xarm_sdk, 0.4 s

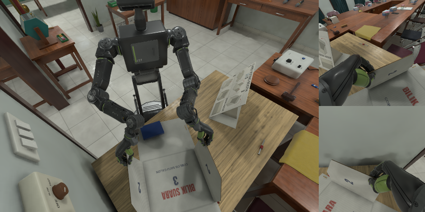R 672 -206 204, 48 14 -87, 8 -99 -12, 0, tips 18 48 120, 21 59 125, 4 58 124, -13 57 122, -28 58 109. L 672 181 208, 47 -12 -87, -7 -99 10, 0, tips 17 -47 120, 20 -59 125, 5 -58 124, -13 -58 122, -28 -57 110. Base. Camera 907 -75 939, -59 10 -80, 22 97 -5
right.set_servo_cartesian([671.7, -206.1, 203.9, -172.1, -28.8, 0.7])
right.set_gripper_position(0)
right.move_thumb(17.5, 47.9, 119.6)
right.move_index(20.8, 59.4, 125.3)
right.move_middle(4.3, 58.3, 123.7)
right.move_ring(-12.6, 57.1, 122.1)
right.move_little(-27.9, 57.8, 109.2)
left.set_servo_cartesian([672.2, 180.8, 207.8, 173.7, -28.4, -0.8])
left.set_gripper_position(0)
left.move_thumb(17.5, -46.6, 119.9)
left.move_index(19.9, -58.5, 124.8)
left.move_middle(5.1, -58.4, 124.0)
left.move_ring(-12.5, -58.0, 122.3)
left.move_little(-28.3, -57.0, 109.6)
base.move(0.0, 0.0, 0.0)

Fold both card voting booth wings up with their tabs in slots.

right.set_servo_cartesian([629.3, -185.0, 205.7, -171.5, -38.3, 0.3])
right.move_thumb(20.1, 74.4, 102.3)
right.move_index(19.5, 34.4, 113.8)
right.move_middle(4.7, 47.7, 118.6)
right.move_ring(-12.3, 54.3, 121.1)
left.set_servo_cartesian([631.7, 166.3, 204.6, 173.1, -37.4, -0.3])
left.move_thumb(19.5, -76.6, 99.9)
left.move_index(19.6, -35.4, 113.7)
left.move_middle(5.1, -45.4, 116.9)
left.move_ring(-12.1, -53.6, 120.8)
left.move_little(-27.9, -56.2, 109.4)
base.move(0.1, 0.1, 0.0)
